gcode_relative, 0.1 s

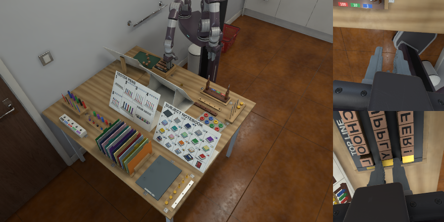R 380 180 87, 0 1 -100, -89 -46 0, 18. L 138 431 269, -1 0 -100, 35 -94 -1, 23. Base. Camera 1013 1646 1420, -24 -59 -77, -91 41 -3

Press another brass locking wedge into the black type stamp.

T1 G91 G1 X0.0 Y0.1 Z-2.5 A0.0 B0.0 C0.0 S12.1
T2 G91 G1 X-0.4 Y0.1 Z0.0
